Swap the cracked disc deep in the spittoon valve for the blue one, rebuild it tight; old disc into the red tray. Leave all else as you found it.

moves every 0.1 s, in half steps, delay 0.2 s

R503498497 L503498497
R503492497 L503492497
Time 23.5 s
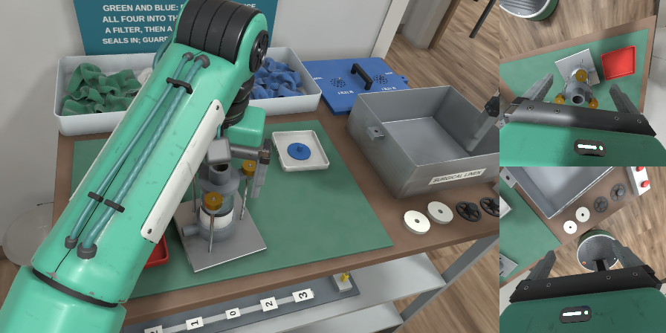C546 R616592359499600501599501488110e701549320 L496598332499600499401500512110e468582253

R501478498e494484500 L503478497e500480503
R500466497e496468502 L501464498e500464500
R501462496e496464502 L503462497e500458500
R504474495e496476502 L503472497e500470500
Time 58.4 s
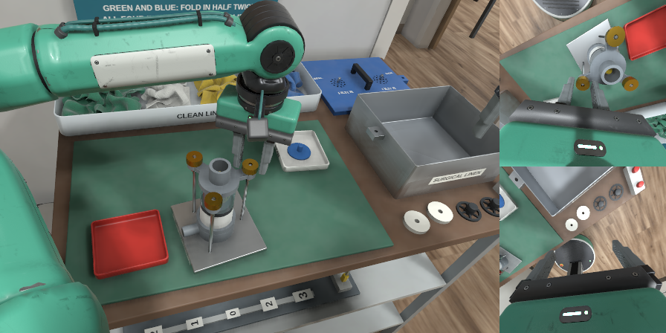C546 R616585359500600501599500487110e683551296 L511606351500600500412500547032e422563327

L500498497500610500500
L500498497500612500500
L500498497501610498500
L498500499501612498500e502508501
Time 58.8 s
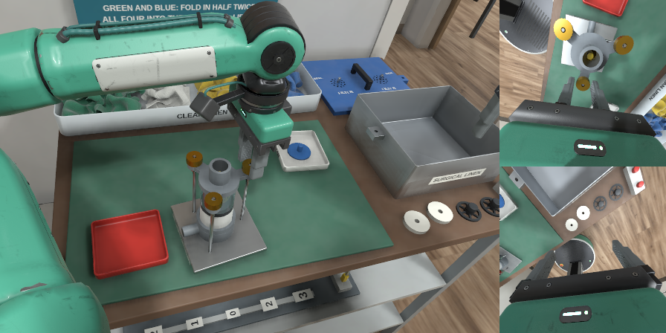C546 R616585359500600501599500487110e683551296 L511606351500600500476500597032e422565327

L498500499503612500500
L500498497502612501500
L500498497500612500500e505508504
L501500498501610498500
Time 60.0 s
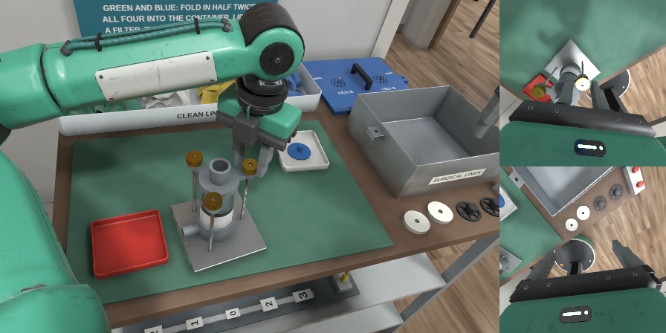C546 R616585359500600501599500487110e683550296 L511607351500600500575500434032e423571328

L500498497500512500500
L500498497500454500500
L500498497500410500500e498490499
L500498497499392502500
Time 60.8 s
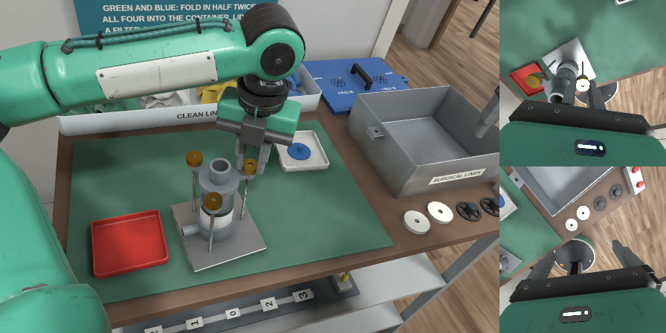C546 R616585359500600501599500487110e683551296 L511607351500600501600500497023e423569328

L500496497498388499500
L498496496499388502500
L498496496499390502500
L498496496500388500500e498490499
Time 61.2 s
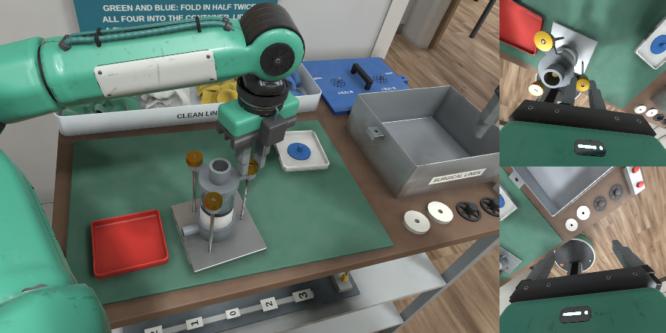C546 R616585359500600501599500487110e683551296 L511607351500600501560500580023e422568328

L498496496498388499500
L498496496497388500500
L498496496497390500500e504488501
L498496496497388500500
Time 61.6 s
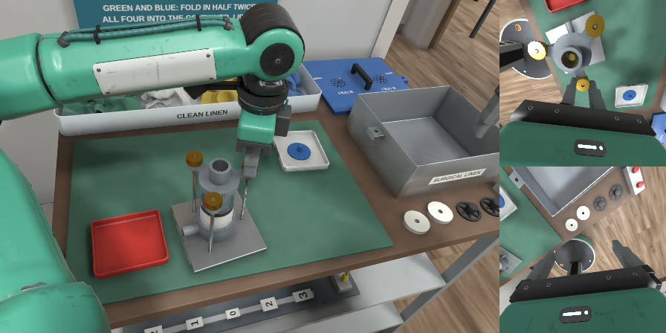C546 R616585359500600501599500487110e683551296 L511607351500600501480499598023e422566327

L498496496497390500500
L498496496497390500500
L498496496497388500500e504490501
L498496496497388500500
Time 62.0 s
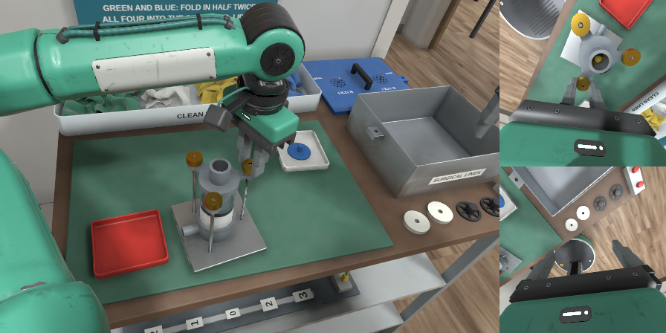C546 R616585359500600501599500487110e683551296 L511607351500600501419499559023e422564327

L498494496497386500500
L500494494497390500500e503484500
L500494494498390499500
L500494494500390500500
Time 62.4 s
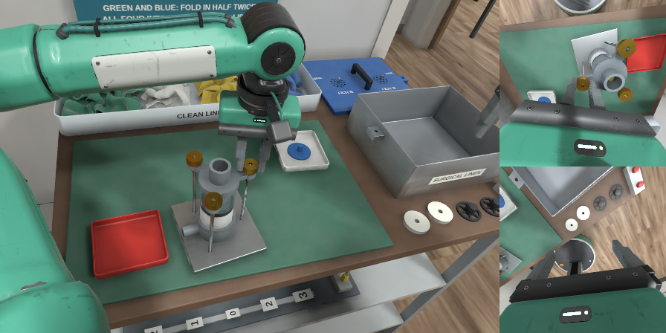C546 R616585359500600501599500487110e683551296 L511606351500600500402500478023e422561327

L501494496499390502500
L501494496498388499500e501488498
L501494496498396499500
L500494497500436500500
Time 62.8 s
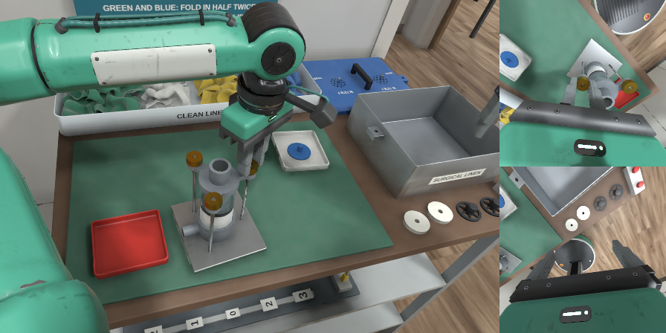C546 R616585359500600501599500487110e683551296 L511606351500600501451500413023e421559326

L500494497500476500500
hold
hold
L501496496500502500510
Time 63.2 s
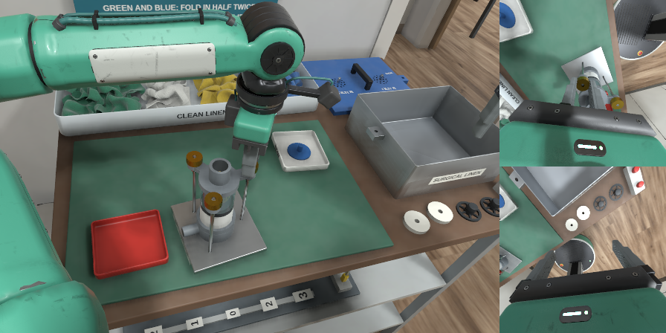C546 R616585359500600501599500487110e683551296 L511606351500600501479500402023e421558326

L501496496500510500509
L500496497500550500500
L498498499500592500500
L498500499500608500500e500508503
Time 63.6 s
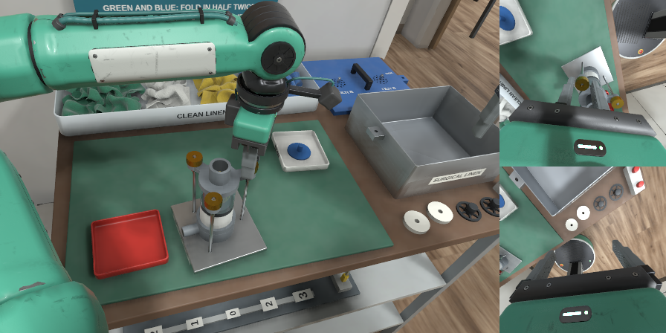C546 R616585359500600501599500487110e683551296 L511606351500600501462500407032e421559326

L500500497500612500500
L500498497501612498500
L500500497503612500500
L500500497502614501500e506506505
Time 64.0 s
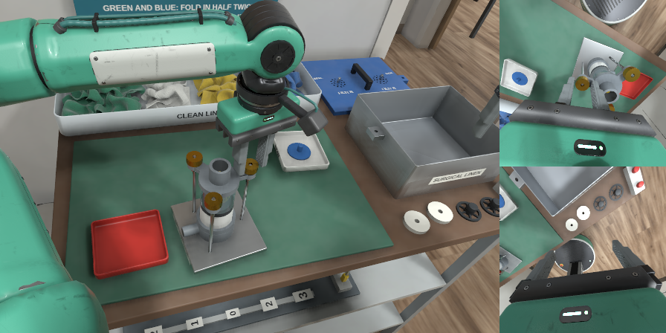C546 R616585359500600501599500487110e683551296 L511606351500600500406500465032e421561326

L500498497502614501500
L500498497500612500500
L498500499500612500500e505508504
L500500500501612498500
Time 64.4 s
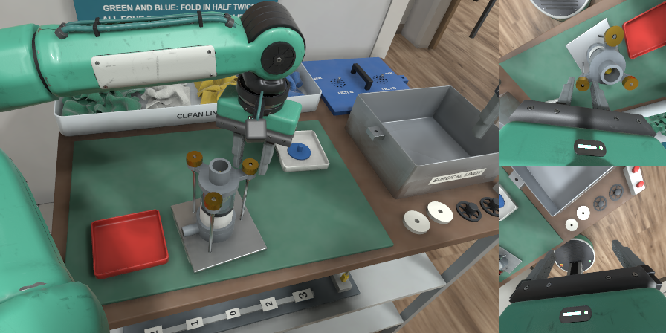C546 R616585359500600501599500487110e683551296 L511606351500600500418500558032e422563327

L501498498501612498500
L500498497503612500500
L500498497502614501500e505504504
L500498497502614501500
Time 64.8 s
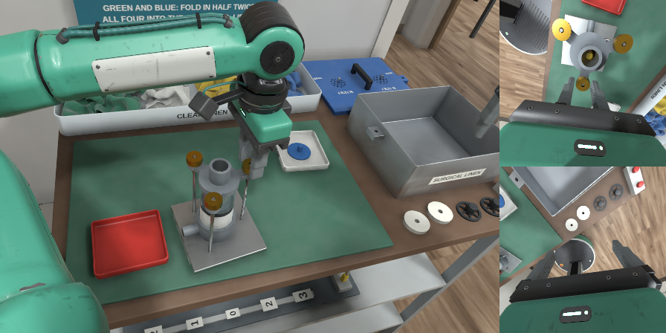C546 R616585359500600501599500487110e683551296 L511606351500600500490500600032e422566327

L500498497500612500500
L500500497500612500500
L498500499501612498500e502510501
L498498499501612498500
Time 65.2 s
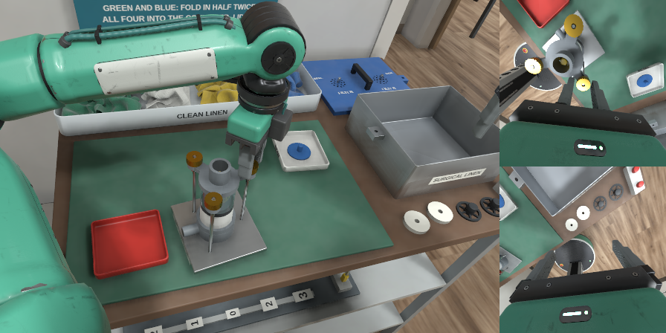C546 R616585359500600501599500487110e683551296 L511606351499600500561500580032e422567328

L500498497503614500500e502504501
L500498497503614500500
L500498497500604500481
L498498499500562500500
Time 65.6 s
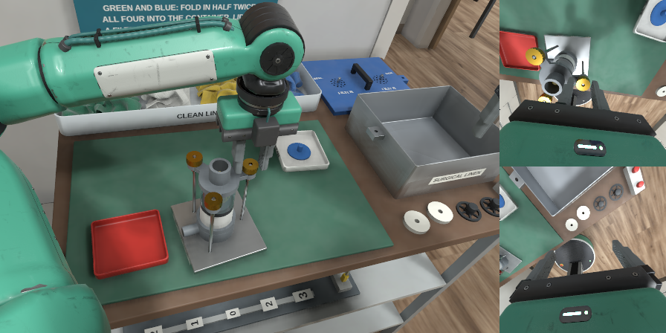C546 R616585359500600501599500487110e683551296 L511606351500600500600500496032e422569328

L500500500500514500500
L500498500500456500500
L500498500500408500500e500492500
L498498499500388500500
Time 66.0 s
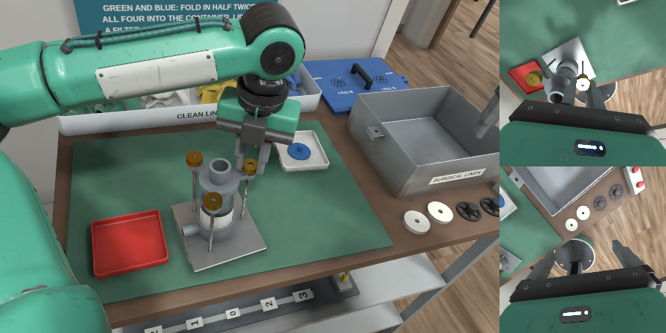C546 R616585359500600501599500487110e683551296 L511606351500600500600500492023e423570328

L498498499500384500500
L498496499499386502500e500488500
L498496499499386502500
L497496497499386502500
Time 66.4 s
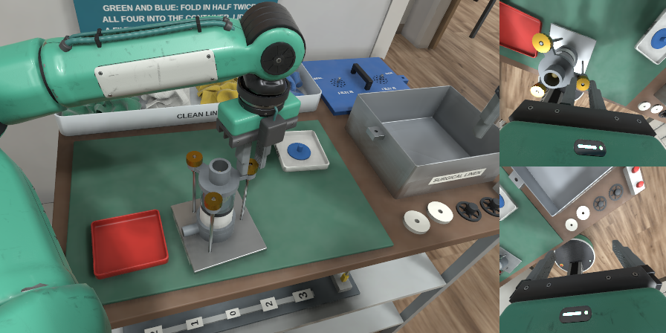C546 R616585359500600501599500487110e683551296 L512606351500600500572500569023e422567328

L497496497499384502500
L497494497499386502500e498484499
L497494497497388500500
L495494496497386500500
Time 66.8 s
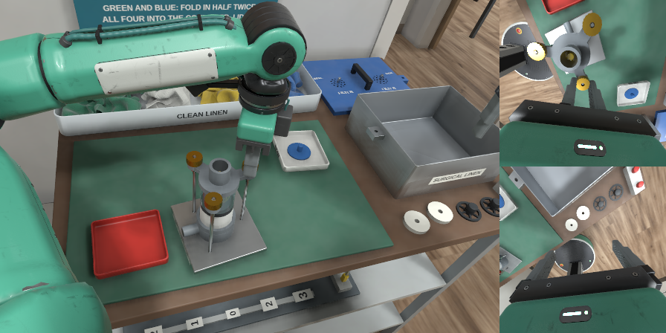C546 R616585359500600501599500487110e683551296 L512606351500600501484499599023e422565328

L497494495497386500500
L498494496499386502500
L498494496497386500500e503484500
L498492493497386500500
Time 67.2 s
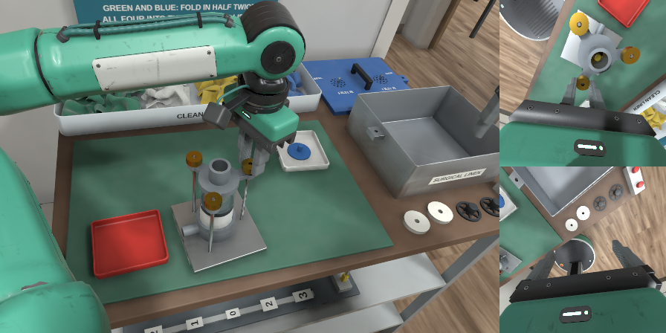C546 R616585359500600501599500487110e683551296 L512606351500600501421499561023e422564327

L498492493497386500500
L500492494497386500500
L500492494499386502500e504486501
L500492494499386502500e501480498
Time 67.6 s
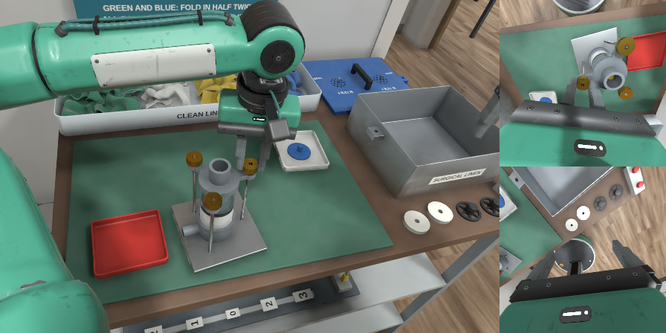C546 R616585359500600501599500487110e683551296 L511606351500600500405500470023e422561327

L501496496498386499500
L501496496498388499500
L501498496499396502500
L500498497500436500500
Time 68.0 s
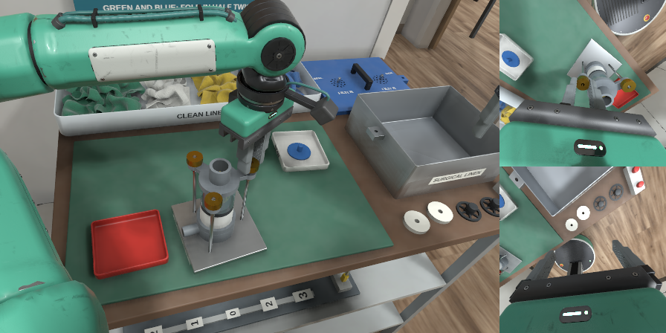C546 R616585359500600501599500487110e683551296 L511605351500600500461500408023e421558326

L500498497500478500500
hold
hold
L496476499500506500500
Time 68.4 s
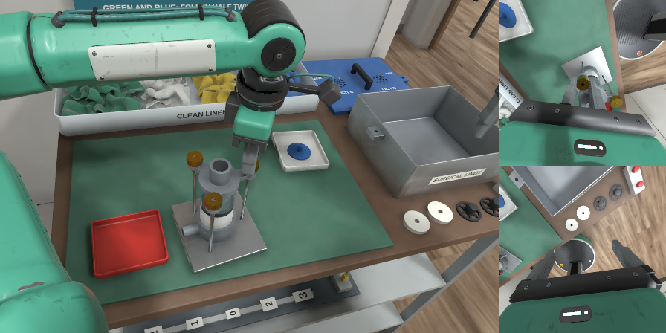C546 R616585359500600501599500487110e683551296 L511605351500600500479500402023e421558326

L489456504500514500500
L473456513501526498500
L455470522501536498500e477494478
L436488532500542500500
